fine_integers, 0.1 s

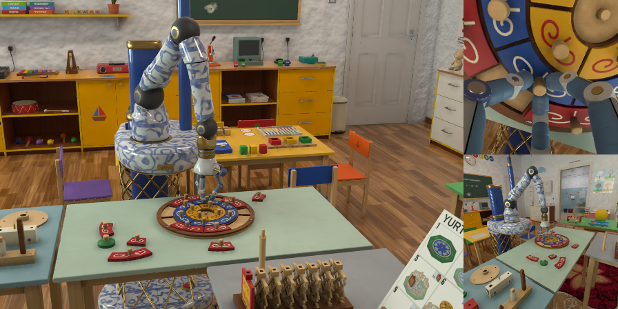R 323 170 782, 2 -1 -100, -3 -100 1, 16, tips 0 -18 146, 12 8 147, -14 8 146. Base. Camera 1974 -112 1480, -93 21 -31, 21 98 1
32259,16961,78179,31350,-473,337,1562,0,-1768,14648,1180,802,14670,-1353,753,14646,0,0,0

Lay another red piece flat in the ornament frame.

32319,16951,78861,31348,-469,330,2486,0,-2209,14648,1837,1107,14670,-1903,1053,14646,4,-3,-2
